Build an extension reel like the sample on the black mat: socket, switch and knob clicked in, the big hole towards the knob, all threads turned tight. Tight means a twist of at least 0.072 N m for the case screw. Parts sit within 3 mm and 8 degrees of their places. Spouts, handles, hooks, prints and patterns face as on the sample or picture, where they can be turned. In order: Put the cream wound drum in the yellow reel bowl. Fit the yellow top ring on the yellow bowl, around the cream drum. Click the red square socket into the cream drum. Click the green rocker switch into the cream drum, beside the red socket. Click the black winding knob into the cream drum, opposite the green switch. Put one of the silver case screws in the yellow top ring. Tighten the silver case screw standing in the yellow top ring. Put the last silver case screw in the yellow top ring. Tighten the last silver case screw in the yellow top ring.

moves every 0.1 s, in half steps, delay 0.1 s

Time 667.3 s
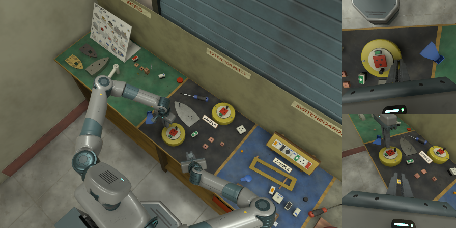C561 R502885390488571570599501516012e572806293 L468905444500600499425500566007e390804455

hold
hold
L499498497500486500500
L496498499500442500500
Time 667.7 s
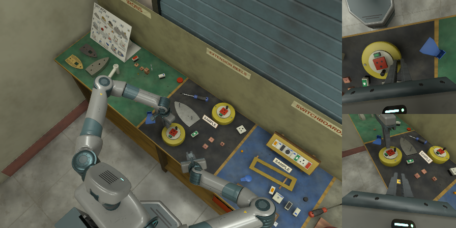C561 R502885390488571570599501516012e572806293 L468905444500600499427500568012e390805455

L494498500500398500500e496504500
L491498501502366501500
L491496501502354501500
L492496499500352500500
